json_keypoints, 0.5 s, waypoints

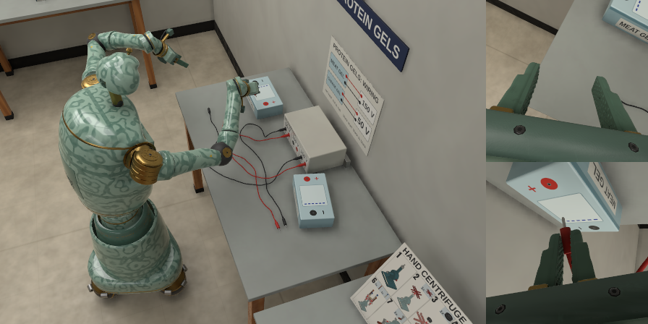R 726 18 159, 65 35 -68, -71 60 -37, 10. L 523 305 234, 67 1 -74, 1 -100 0, 60. Base. Camera -131 -1267 1495, 34 55 -76, 84 -54 -1
{"right": {"points": [648.2, -23.7, 240.3, 736.9, 9.1, 164.8, 715.4, 27.1, 153.5]}, "left": {"points": [442.2, 304.3, 322.9, 523.3, 265.1, 234.0, 522.7, 345.3, 234.3]}, "base": [0.0, 0.0, 0.000]}

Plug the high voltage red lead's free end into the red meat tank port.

{"right": {"points": [677.5, -27.3, 209.8, 768.0, -8.2, 132.7, 760.6, 10.6, 131.3]}, "left": {"points": [442.2, 304.5, 322.8, 523.3, 265.2, 234.0, 522.8, 345.4, 234.3]}, "base": [0.0, -0.1, 0.000]}
